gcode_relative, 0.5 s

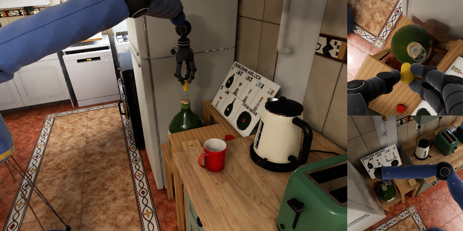R 972 -240 250, 0 1 -100, 100 5 0, 13, tips 0 -19 177, 15 17 179, -15 17 178. Base. Camera 143 -1080 716, 57 65 -50, 73 -68 -6

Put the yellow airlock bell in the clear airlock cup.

G91 G1 X18.6 Y9.8 Z6.8 A0.2 B-0.4 C-2.3 S0.2
